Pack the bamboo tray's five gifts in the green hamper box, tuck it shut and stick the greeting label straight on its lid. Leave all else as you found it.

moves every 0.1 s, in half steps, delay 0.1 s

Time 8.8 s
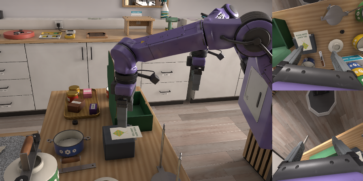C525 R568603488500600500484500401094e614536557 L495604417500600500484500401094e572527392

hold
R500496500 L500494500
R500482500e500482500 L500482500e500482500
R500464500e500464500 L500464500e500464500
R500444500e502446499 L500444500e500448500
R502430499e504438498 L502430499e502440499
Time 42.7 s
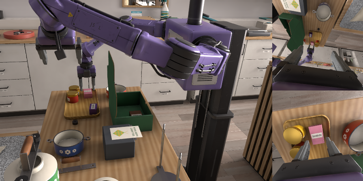C525 R438640546500600500597500525055e487561609 L443560431490581558401500483094e528544393

R500528500
R500516500
hold
hold
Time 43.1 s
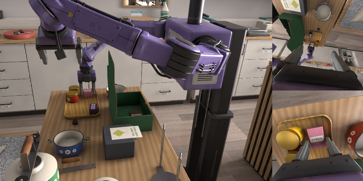C525 R438646546500600500597500525055e487564609 L444560431490581558401500483094e528544393

hold
hold
R500500500500500500497
hold
R500498500500500500497
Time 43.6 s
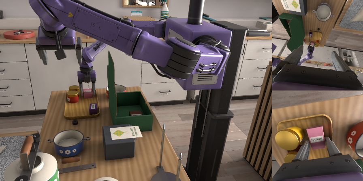C525 R438646546500600500597500525052e487564608 L444560431490581558401500483094e528544393

hold
R500498500500500500497
hold
R500500500500500500497
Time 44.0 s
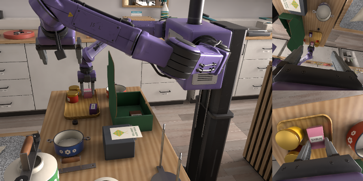C525 R438646546500600500597500525046e487564608 L444560431490581558401500483094e528544393

hold
R500500500500500500497
hold
R500490500
R500472500
R504446500
R513422501
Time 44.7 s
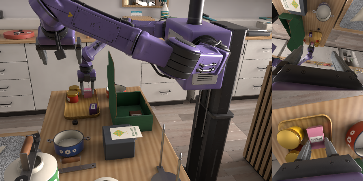C525 R438644546500600500597500525045e487563609 L443560431490581558401500483094e528544393

R537402505e522460534
R568392516
R601392525
R625398536
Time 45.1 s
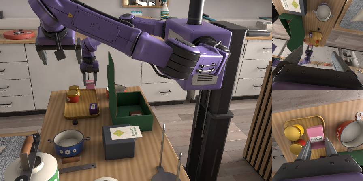C525 R443630547499600500597501525045e489557613 L443561431490581558401500483094e528544393

R645412530499502498500e574468579
R658426515e569476566
R662446485501504497500e544482540
R657464450501504497500
